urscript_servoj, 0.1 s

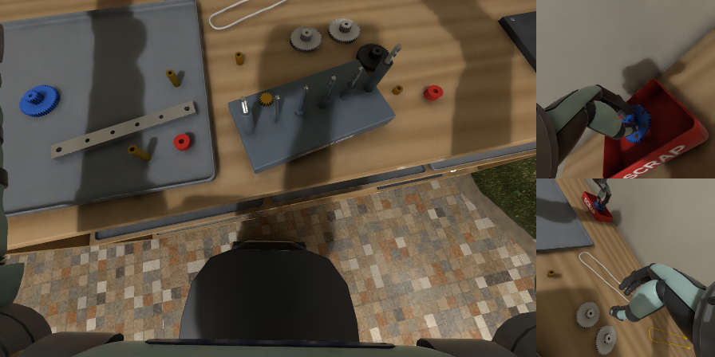R joints 116 51 -45 90 111 -110 70, 647 -60 152, 0 0 -100, 88 48 0, 30, tips 12 18 105, 20 61 105, 5 60 105. L joints 115 44 -42 12 67 -64 29, 865 405 48, 17 6 -98, -93 -32 -18, 12, tips 13 -27 104, 20 -50 106, 5 -52 105. Torso joints 40. Base. Head 1 48. Camera 293 2 271, 26 1 -96, 1 -100 -1
servoj([2.0278, 0.8890, -0.7930, 1.5723, 1.9364, -1.9233, 1.2134]) # right
rq_move(159) # right
set_thumb([0.012, 0.018, 0.105]) # right
set_index([0.020, 0.061, 0.105]) # right
set_middle([0.005, 0.060, 0.105]) # right
servoj([2.0088, 0.7736, -0.7362, 0.2012, 1.1635, -1.1113, 0.5101]) # left
rq_move(217) # left
set_thumb([0.013, -0.027, 0.104]) # left
set_index([0.020, -0.050, 0.106]) # left
set_middle([0.005, -0.052, 0.105]) # left
set_torso([0.040])
set_base([0.000, 0.000, 0.0000])
set_head([0.0133, 0.8370])

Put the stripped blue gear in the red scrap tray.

servoj([2.0235, 0.8871, -0.7933, 1.5722, 1.9326, -1.9202, 1.2117]) # right
set_thumb([0.012, 0.017, 0.104]) # right
set_index([0.020, 0.062, 0.105]) # right
set_middle([0.005, 0.061, 0.105]) # right
servoj([2.0022, 0.7465, -0.7527, 0.1410, 1.1722, -1.0531, 0.4699]) # left
rq_move(255) # left
set_thumb([0.013, -0.037, 0.101]) # left
set_index([0.020, -0.044, 0.104]) # left
set_middle([0.005, -0.047, 0.103]) # left
set_torso([0.041])
set_base([0.000, 0.000, -0.0004])
